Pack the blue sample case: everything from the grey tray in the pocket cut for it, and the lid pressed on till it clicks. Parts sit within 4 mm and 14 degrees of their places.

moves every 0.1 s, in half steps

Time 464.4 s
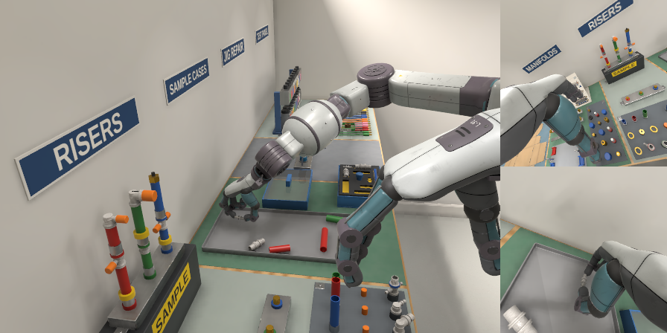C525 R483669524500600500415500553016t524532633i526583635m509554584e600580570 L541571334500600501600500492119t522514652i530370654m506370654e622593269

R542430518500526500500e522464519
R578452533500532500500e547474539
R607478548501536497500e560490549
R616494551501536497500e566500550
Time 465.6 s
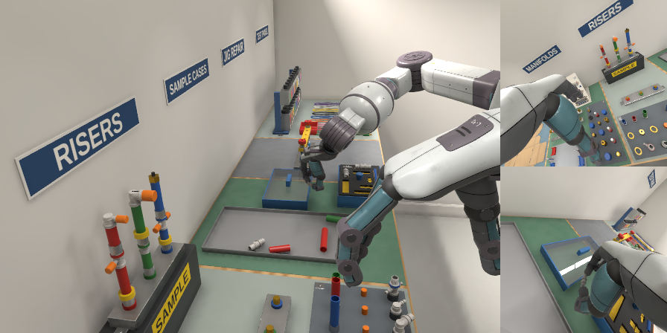C525 R547659551499600500473500596016t524532633i526583635m509554584e642578595 L541571334500600501600500492119t522514652i530370654m506370654e622593269

R617502548501538497500e587512527
R618504550501538497500e592518524
R618504550501536497500e597514521
R618504550499536498500
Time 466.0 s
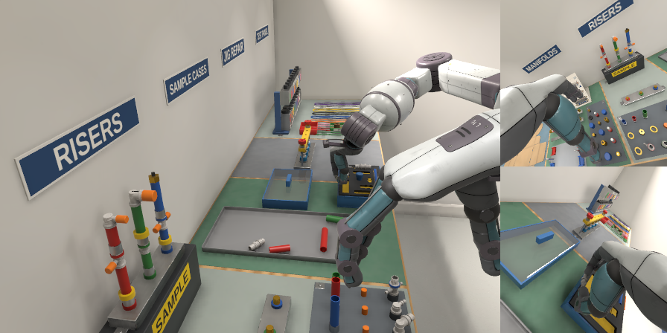C525 R572660561499600500499500600016t524532633i526583635m509554584e662581600 L541571334500600501600500492119t522514652i530370654m506370654e622593269

R614502548499536498500
R611504547501534497500
R598504541500528496500
R578502533501518497500
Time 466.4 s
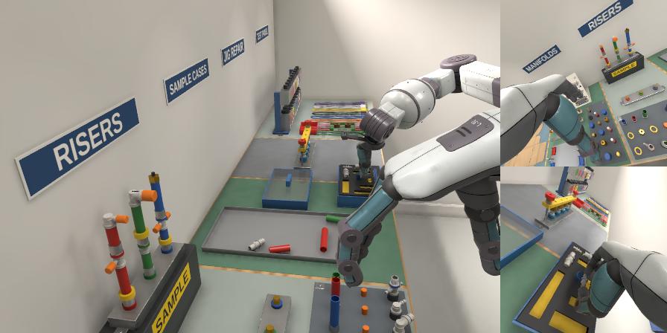C525 R595660571499600499523501597016t524532633i526583635m509554584e684584602 L541570334500600501600500492119t522514652i530370654m506370654e622593269

R550502522501510497500
R524502511
hold
hold
